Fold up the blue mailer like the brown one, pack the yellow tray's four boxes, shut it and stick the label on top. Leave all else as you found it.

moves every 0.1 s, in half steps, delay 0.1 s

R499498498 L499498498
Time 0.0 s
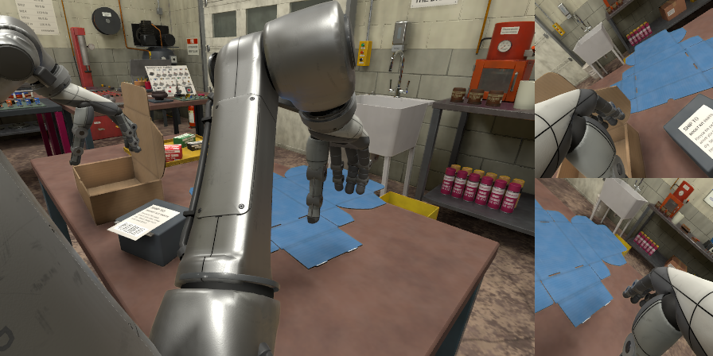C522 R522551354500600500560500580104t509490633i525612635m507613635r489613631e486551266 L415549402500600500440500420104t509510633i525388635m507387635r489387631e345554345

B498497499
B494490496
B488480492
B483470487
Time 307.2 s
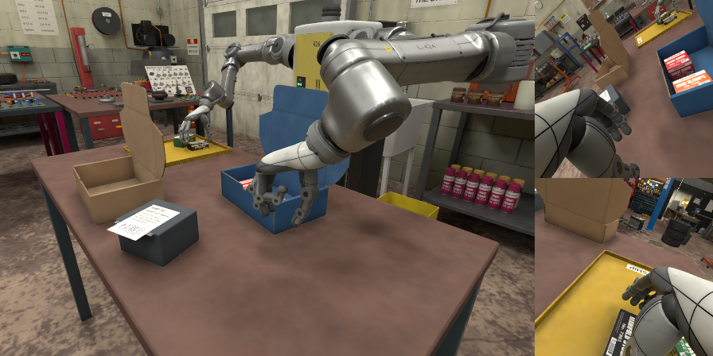C522 R428586560512595473420493440096t510495633i524607635m506608635r488608632e462503667 L505563364493600505584509446040t514477634i526422635m506421635r489457571e599498392

hold
R502500500
hold
R501494502
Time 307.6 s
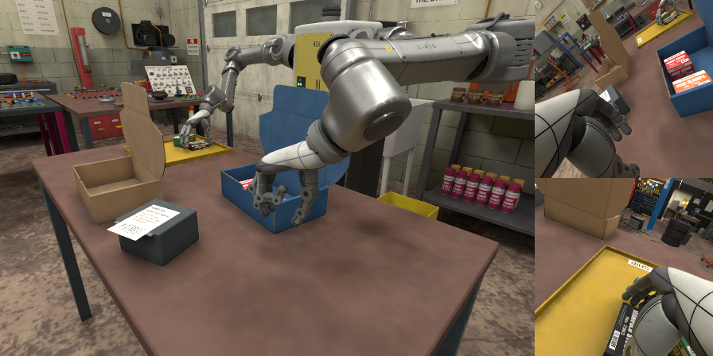C522 R428589560512595473420493440096t510495633i524607635m506608635r488608632e462507667 L505563364493600505584509446040t514477634i526422635m506421635r489457571e599498392

R501466502
R501436502
R501422502
R501426502
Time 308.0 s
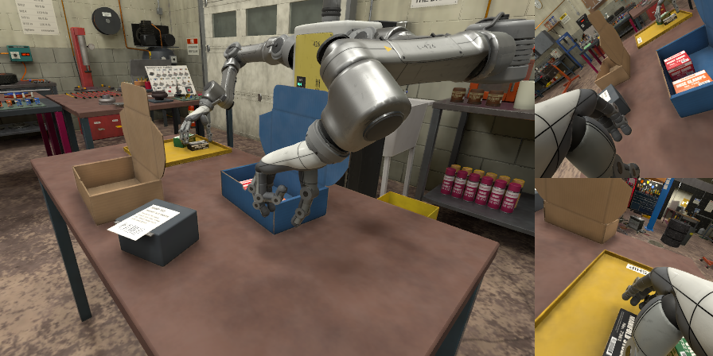C522 R428583560512595473420493440096t510495633i524607635m506608635r488608632e462501668 L505563364493600505584509446040t514477634i526422635m506421635r489457571e599498392

R501452502
hold
hold
hold
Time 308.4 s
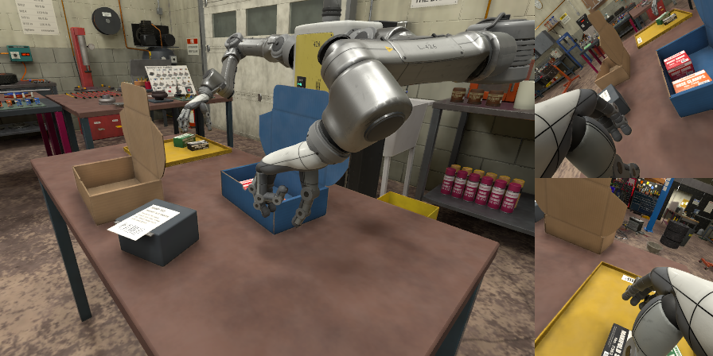C522 R428573560512595473420493440096t510495633i524607635m506608635r488608632e463492668 L506563364493600505584509446040t514477634i526422635m506421635r489457571e599498392

R502498500
R502500500
R502516500
R501536502
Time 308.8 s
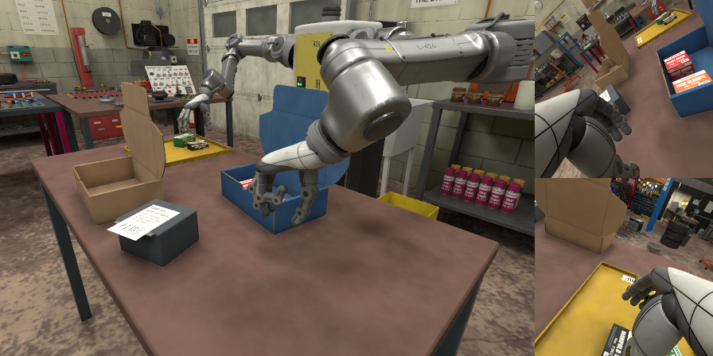C522 R428573560512595473420493440096t510495633i524607635m506608635r488608632e463493668 L505563364493600505584509446040t514477634i526422635m506421635r489457571e599498392

R501554502
R501562502e493552494
R501558502e495548495
R502544500e497540495
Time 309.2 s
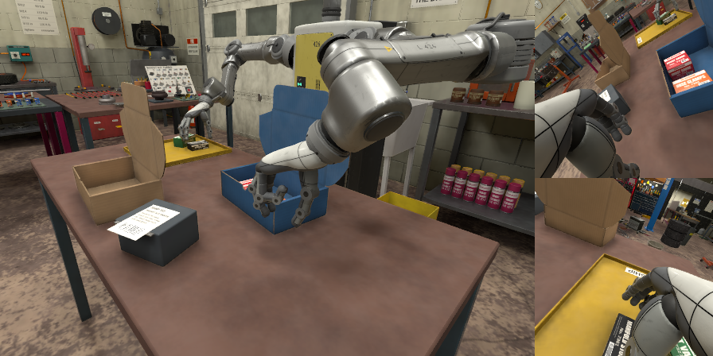C522 R428583560512595473420493440096t510495633i524607635m506608635r488608632e462501668 L505563364493600505584509446040t514477634i526422635m506421635r489457571e599498392

R502524500e499524498
Re498506500
R501500502
hold
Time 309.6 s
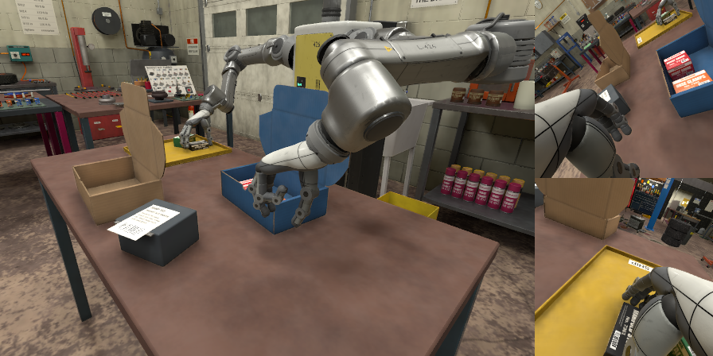C522 R428589560512595473420493440096t510495633i524607635m506608635r488608632e462506667 L505563364493600505584509446040t514477634i526422635m506421635r489457571e599499392

R500494502
R500466502
R501436502
R502422500
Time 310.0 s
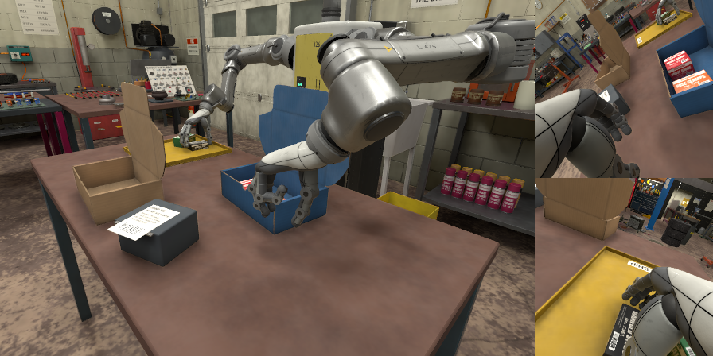C522 R428587560512595473420493440096t510495633i524607635m506608635r488608632e462504667 L505563364493600505584509446040t514477634i526422635m506421635r489457571e599499392

R504426501
R501452502498498500500
R501482502
hold
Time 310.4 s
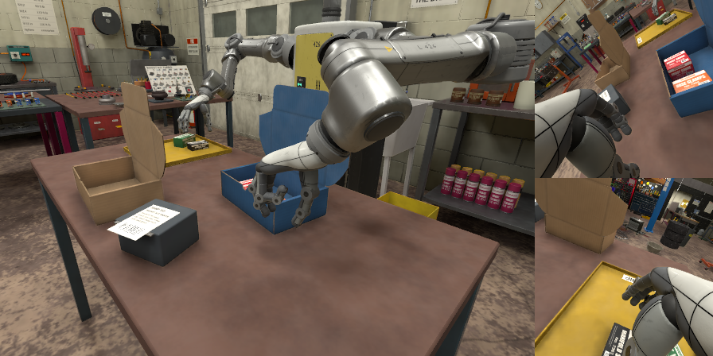C522 R428573560512595472421493440096t510495633i524607635m506608635r488608632e463492668 L506563364493600505584509446040t514477634i526422635m506421635r489457571e599498392

hold
hold
R501516502
R501536502
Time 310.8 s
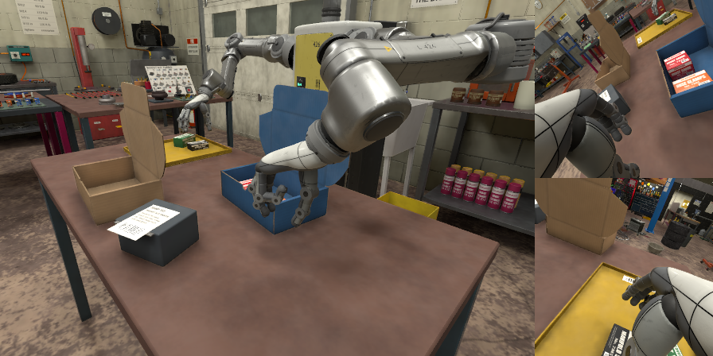C522 R428573560513595472421493440096t510495633i524607635m506608635r488608632e463492668 L505563364493600505584509446040t514477634i526422635m506421635r489457571e599499392

R500554502501502502500
R502562500
R501560502500500500500
R501546502e494534492
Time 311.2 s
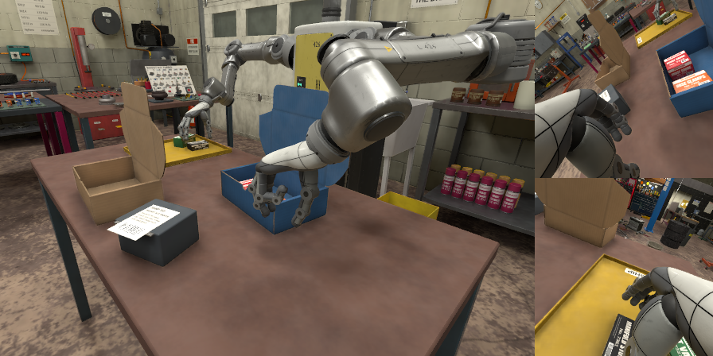C522 R428583560512595473420492440096t510495633i524607635m506608635r488608632e462502668 L505563364493600505584509446040t514477634i526422635m506421635r489457571e599499392

R501524502
hold
hold
hold
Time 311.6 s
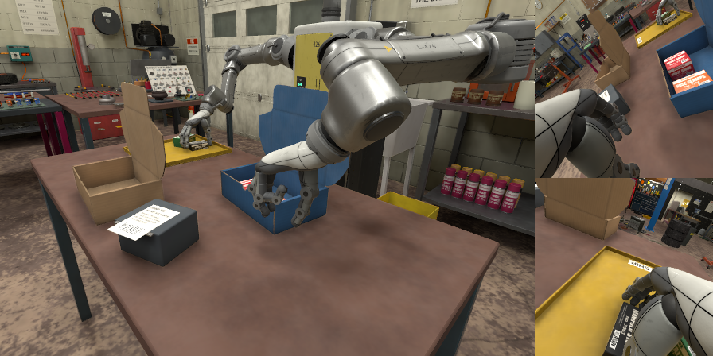C522 R428589560512595472421493440096t510495633i524607635m506608635r488608632e462506667 L505563364493600505584509446040t514477634i526422635m506421635r489457571e599498392

R500466502
R502436500
R502420500
R504424501
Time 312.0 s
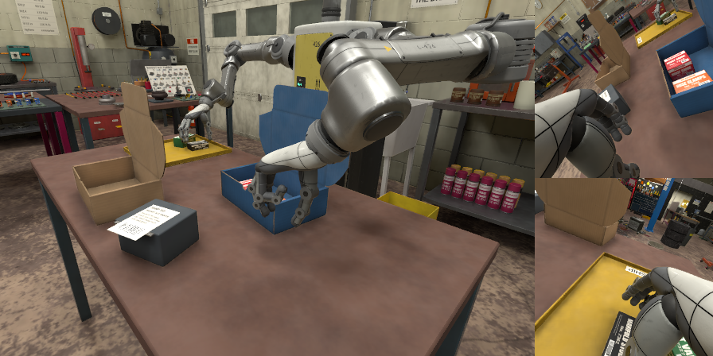C522 R428581560512595472420493440096t510495633i524607635m506608635r488608632e462501668 L505563364493600505584509446040t514477634i526422635m506421635r489457571e599498392

R501452502
R501482502
hold
hold
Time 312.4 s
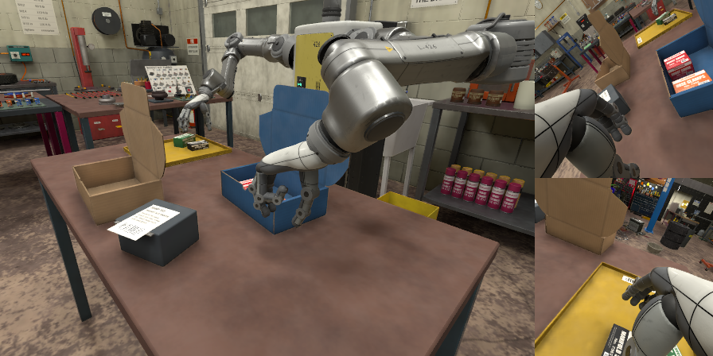C522 R428573560512595473420493440096t510495633i524607635m506608635r488608632e463492668 L505563364493600505584509446040t514477634i526422635m506421635r489457571e599499392

R501518502
R501536502
R500554502
R500562500
